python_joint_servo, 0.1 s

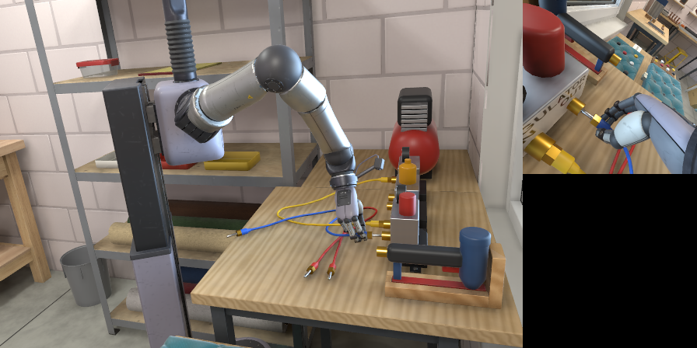R joints 135 49 9 119 79 62 7, 403 -329 62, 36 5 -93, -51 -82 -25, 11, tips 12 27 104, 19 50 105, 5 51 105, -8 36 46. Torso joints 803. Base. Camera 40 -1217 558, 14 93 -33, 98 -18 -10
arm.servo_j([2.350, 0.846, 0.158, 2.076, 1.386, 1.084, 0.130])
arm.gripper.move(0.011)
arm.move_thumb(0.012, 0.027, 0.104)
arm.move_index(0.019, 0.050, 0.105)
arm.move_middle(0.005, 0.051, 0.105)
arm.move_ring(-0.008, 0.036, 0.046)
torso.move(0.803)
base.move(0.000, 0.000, 0.000)

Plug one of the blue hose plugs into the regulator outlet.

arm.servo_j([2.330, 0.841, 0.174, 2.023, 1.410, 1.075, 0.085])
arm.gripper.move(0.000)
arm.move_thumb(0.014, 0.049, 0.096)
arm.move_index(0.018, 0.037, 0.100)
arm.move_middle(0.004, 0.042, 0.101)
arm.move_ring(-0.008, 0.036, 0.047)
